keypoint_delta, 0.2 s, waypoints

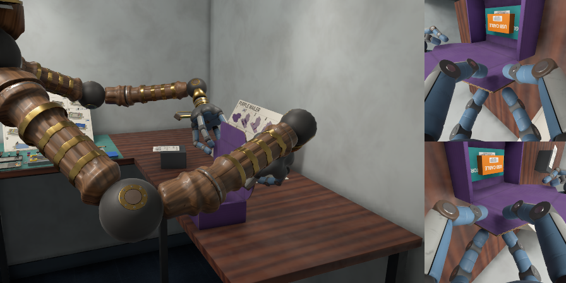R 119 366 1050, -27 64 72, 51 -54 67, 40, tips 0 -30 179, 29 0 179, 0 30 179, -29 0 179. L 15 365 1332, 26 64 -72, -82 54 18, 40, tips 0 30 179, 30 0 179, 0 -30 179, -30 0 179. Base. Camera 538, 0 25 97, 100 -1 0

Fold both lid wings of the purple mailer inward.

R500500500498502496502497502t500500500i500500500m500500500r500500500 L501502498496503501503498499t500500499i500500499m500500499r501500499 B500500500
